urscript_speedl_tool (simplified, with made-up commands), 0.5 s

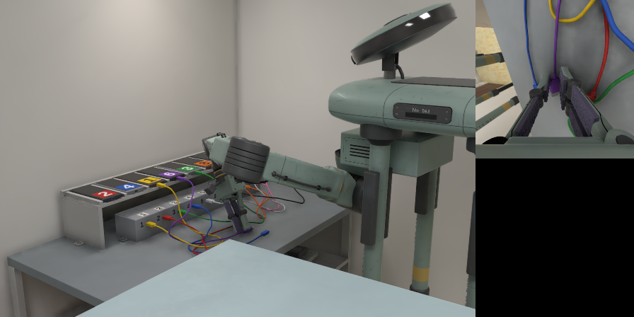R 6 545 1432, 31 88 -36, -58 48 66, 15. Base. Camera 570, 0 23 97, 100 2 0

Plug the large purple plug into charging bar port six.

speedl(in_tool([0.000, 0.000, 0.000, 0.00, 0.00, 0.00]), a=5)
rq_move(254)
set_base([0.000, 0.000, 0.000])
